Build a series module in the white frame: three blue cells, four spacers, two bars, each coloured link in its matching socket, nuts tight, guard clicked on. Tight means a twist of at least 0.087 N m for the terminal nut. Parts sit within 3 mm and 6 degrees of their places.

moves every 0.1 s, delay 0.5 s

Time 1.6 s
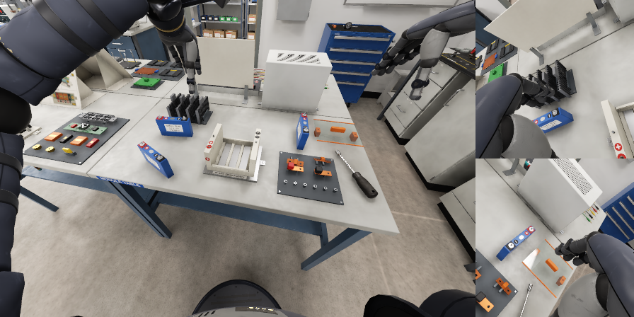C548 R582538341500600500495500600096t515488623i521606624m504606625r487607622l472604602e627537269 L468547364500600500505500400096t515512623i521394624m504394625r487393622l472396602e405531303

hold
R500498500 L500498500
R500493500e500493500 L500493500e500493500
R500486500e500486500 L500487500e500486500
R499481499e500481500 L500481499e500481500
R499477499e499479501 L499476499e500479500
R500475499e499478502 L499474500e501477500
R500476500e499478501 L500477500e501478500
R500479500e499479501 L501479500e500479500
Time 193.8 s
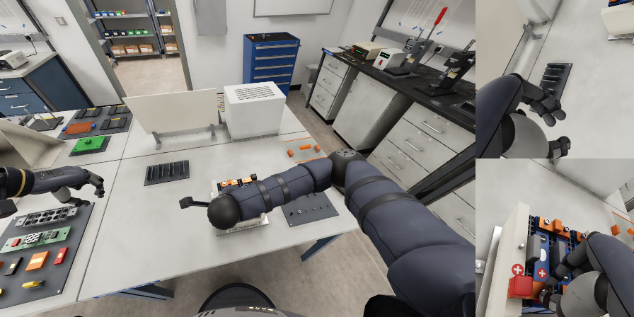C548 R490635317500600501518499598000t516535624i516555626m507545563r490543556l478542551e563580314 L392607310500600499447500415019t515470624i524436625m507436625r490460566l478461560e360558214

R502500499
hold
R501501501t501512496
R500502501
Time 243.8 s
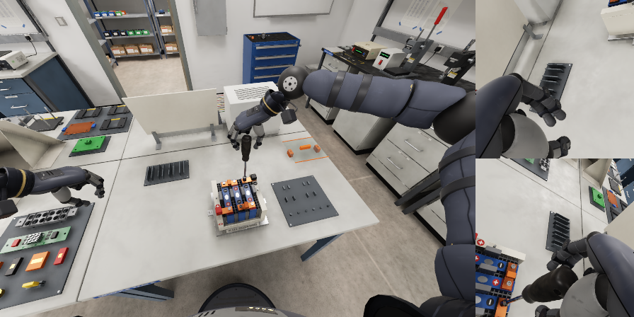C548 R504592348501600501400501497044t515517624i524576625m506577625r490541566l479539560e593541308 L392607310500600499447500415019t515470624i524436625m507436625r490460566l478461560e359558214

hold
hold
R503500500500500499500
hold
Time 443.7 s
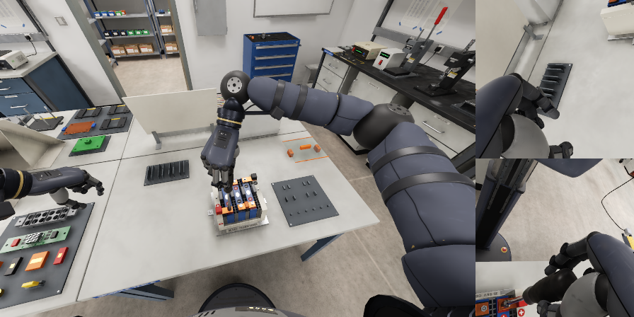C548 R490591316500600500462500407029t515524624i524568625m506568625r490540566l478539559e570552318 L392607309500600500447500415019t515477625i516430625m506457574r490460566l479461559e360559213

R501500499500552501500t502518495i499491498r500500497l500500498e536478483
R500500499501545501500m500491497l500500498
R499500500500541501500r500501497l500501498
R499500500500539501500e506475492
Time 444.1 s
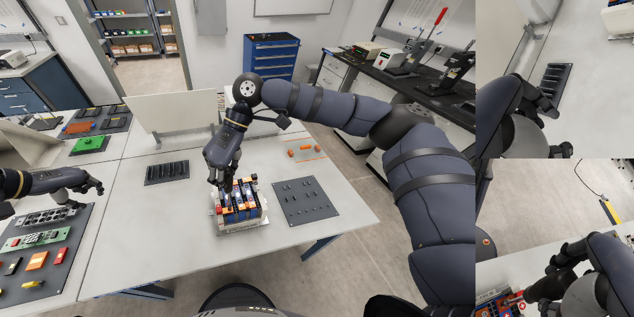C548 R490591316501600500430501429027t515526624i524568625m507568625r490540562l479539556e577551316 L392607309500600500447500415019t515477625i516430625m506457574r490460566l479461559e360559213

R500500500500538500500e501479496
R501500499500538500500r500501499l500501499e494495502
R501500499500540500500
R500500500500543500500
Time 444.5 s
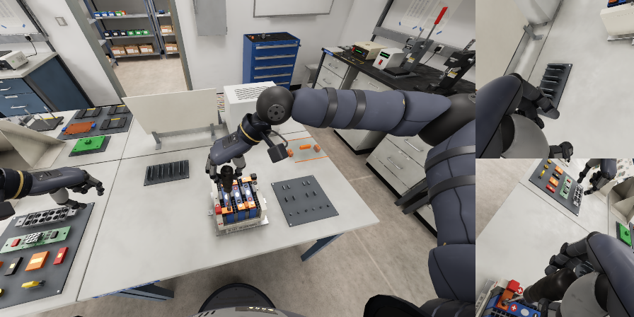C548 R490591316501600500400501495026t515526624i524568625m506567625r490540559l479539553e591542310 L392607309500600500447500415019t515477625i516430625m506457574r490460566l479461559e360559213

R499500501500546500500r499502499l500501499
R498500500500551500500
R499500500500555499500e443486515
R500500500500556499500
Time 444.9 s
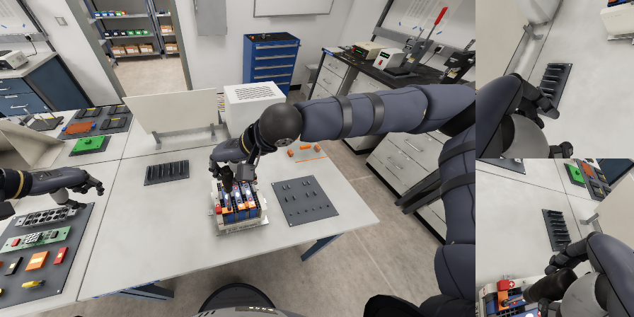C548 R490591316500600500414500551026t515526624i524568625m506567625r490541557l478541552e592536308 L392607309500600500447500415019t515477625i516430625m506457574r490460566l479461559e360559213

R500500500500557499500e441477503
R500501499499557499500e441463492
R500500499499557498500e446460485
R501500499500557499500e456475487
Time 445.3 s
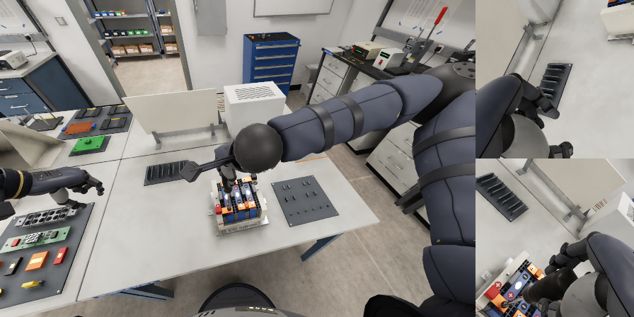C548 R490591316499600500469500595026t515526624i524568625m506567625r490543556l478542551e579532313 L392607309500600500447500415019t515477625i516430625m506457574r490460566l479461559e360559213

R500500500500552499500e472505499
R500500500499539499500
R501501500499528500500e484487491
R502501499500524500500e475455472
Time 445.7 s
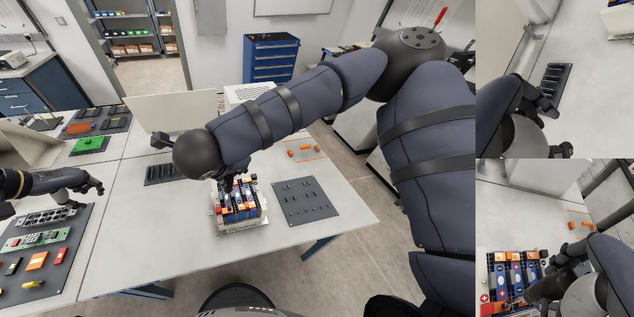C548 R490592316499600500552501586026t515526624i524568625m506567625r490543556l478542551e554522314 L392607309500600500447500415019t515477625i516430625m506457574r490460566l479461559e360559213

R501500498500524500500e469452463
R499499499500517500500e478472474
R498500501500507500500
hold
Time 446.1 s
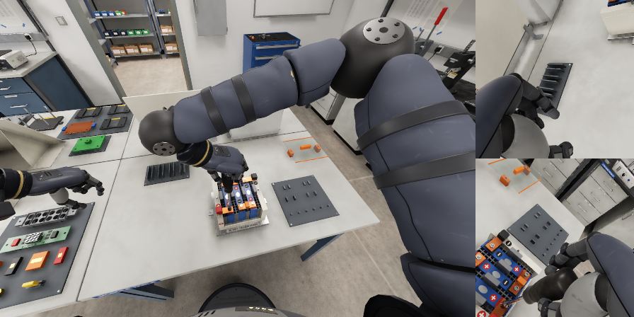C548 R490591316500600500594500533026t515526624i524568625m506567625r490543556l478542551e541519312 L392607309500600500447500415019t515477625i516430625m506457574r490460566l479461559e360559213

Rt501514496i499493498m500493497
Rt501511498i499494499m500494498
R501500499500499500500t500505499i500497499m500497499
R500500499500498500500t500501500i500501500m500501500
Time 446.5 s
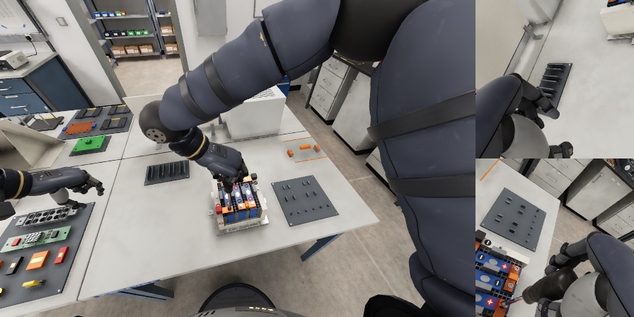C547 R490591316500600501600500505026t515526624i524568625m506567625r490543556l478542551e531503301 L392607309500600500447500415019t515477625i516430625m506457574r490460566l479461559e361559214

R500500500500497500500t500499500i500502500m500502500e503503503
R500500501500496500500t500498500i500503500m500503500e505505505
R501501500499481500500t500496500i500504500m500504500e514512513
R502501499499460500500t500493500i500506500m500507500r500499502l500499501e529526525
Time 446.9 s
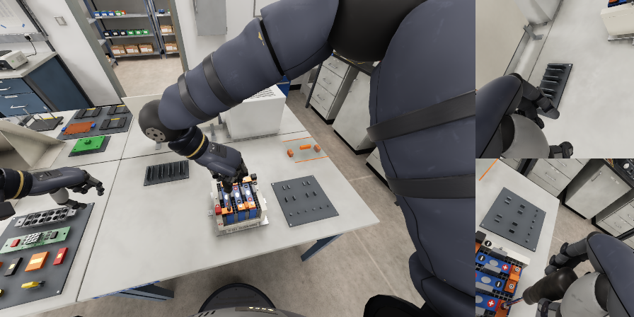C548 R490591316500600500600500505027t515525624i524568625m506567625r490543556l478542551e529503300 L392607309500600500447500415019t515477625i516430625m506457574r490460566l479461559e360559213

R501500500500448501500r500498506l501498505e534524523
R500499501501445501500r500499505l500498504
R500499500501445500500r500499503l501498505e534500504
R500499499501445500500r501498504l501499504
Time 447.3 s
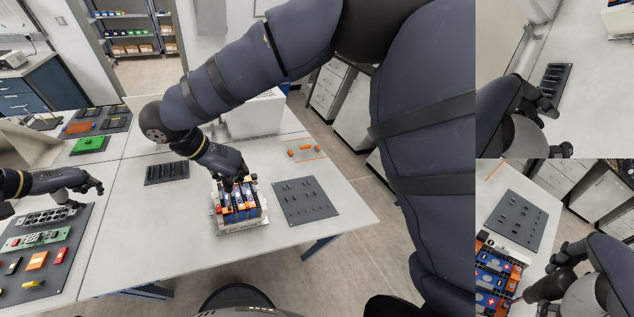C548 R490591316500600500599500512032t515524624i524571625m506570625r490543556l478542551e531504301 L392607309500600500447500415019t515477625i516430625m506457574r490460566l479461559e360559213

R500500499500445501500l501500504
R500500500500445501500r500499503l500500502e554506497
R501501500500445500500l500500501
R502500500500445500500r500501501e558514492
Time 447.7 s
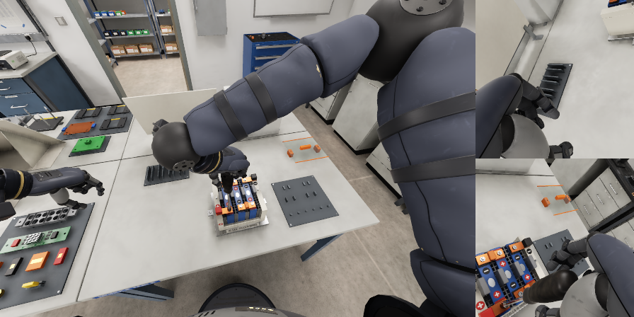C548 R490592316500600499562500579044t515517624i524576625m506576625r490541561l478540555e544512309 L392607309500600500447500415019t515477625i516430625m506457574r490460566l479461559e360559213

R501500500500449501500r500501501
R500500500500456501500
R500501501499460501500e526509491
R499500502499463501500
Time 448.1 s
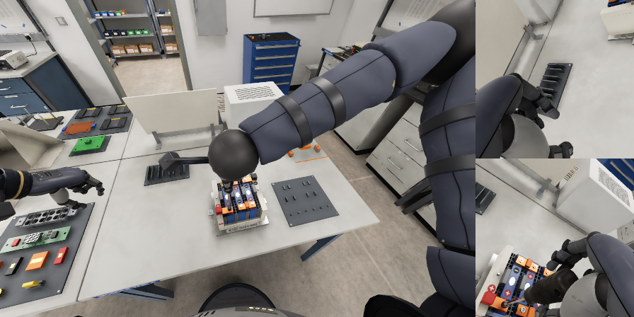C548 R490591316500600500482500598044t515517624i524576625m506576625r490539565l478539559e565513309 L392607309500600500447500415019t515477625i516430625m506457574r490460566l479461559e360559213

R499499502500466501500
R500499501500468500500e509525505
R500500501500466500500e507546512
R500501501499462500500e500561516
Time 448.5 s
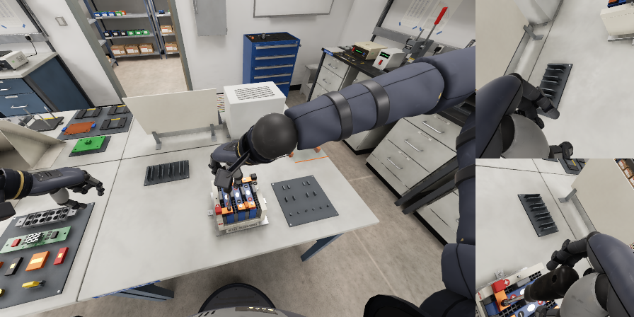C548 R490592316501600500421500561044t515517624i524576625m506576625r490540566l478539559e585520306 L392607309500600500447500415019t515477625i516430625m506457574r490460566l479461559e360559213

R501501501499459500500e491558515
R501501501500453500500
R499500500501448500500
R498499499500445500500
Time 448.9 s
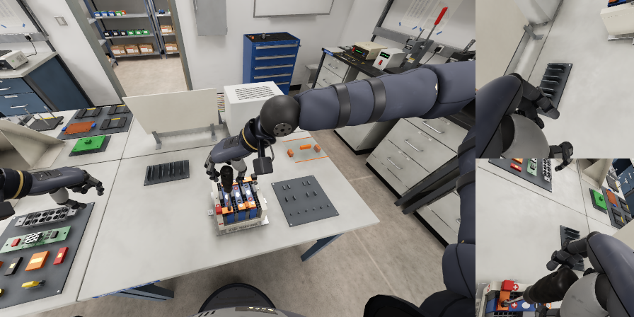C548 R490591316501600501401501513044t515517624i524576625m506576625r490540566l478539559e591525306 L392607309500600500447500415019t515477625i516430625m506457574r490460566l479461559e360559213

R499500499500445500500e453505515
R499500500500463500500
R500500501501485499500
hold
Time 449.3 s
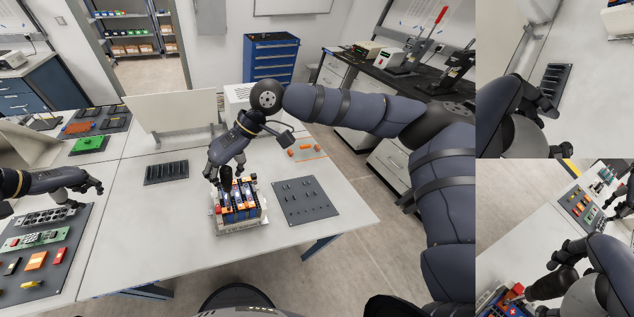C548 R490591316500600500414500449044t515517624i524576625m506576625r490540566l478539559e587547312 L392606309500600500447500415019t515477625i516430625m506457574r490460566l479461559e360559213

hold
hold
R499500500
hold
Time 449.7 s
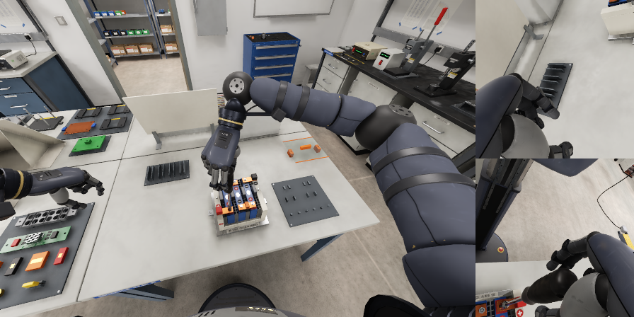C548 R490591316499600499462499408044t515517624i524576625m506576625r490540566l478539559e571552318 L392607309500600500447500415019t515477625i516430625m506457574r490460566l479461559e361559213

R499500500
hold
hold
Rt500503500i500497500m500498500
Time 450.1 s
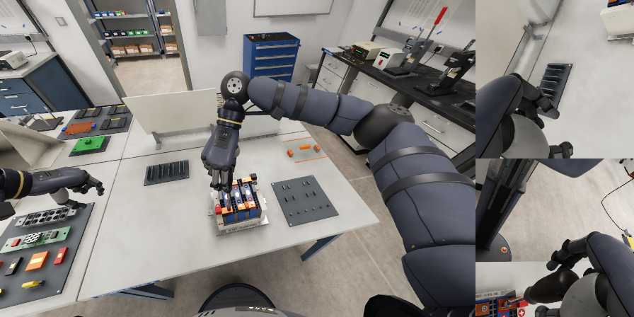C548 R490591316500600500463500407044t515517624i524576625m506576625r490540566l478539559e569552318 L392607309500600500447500415019t515477625i516430625m506457574r490460566l479461559e360559213

Rt500505500i500495500m500495500
Rt500505500i500495500m500495500
Rt500505500i500495500m500495500
Rt500504500i500495500m500495500
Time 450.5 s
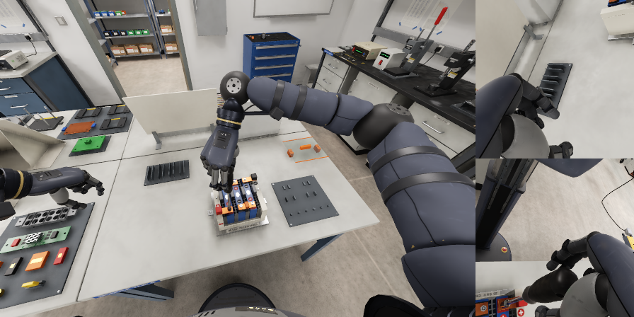C548 R490591316500600500463500407044t515517624i524576625m506576625r490540566l478539559e570552318 L392607309500600500447500415019t515477625i516430625m506457574r490460566l479461559e360559213

Rt500504500i500495500m500495500
Rt500504500i500495500m500495500
Rt500505500i500495500m500495500
Rt500502500i499499500m500499500
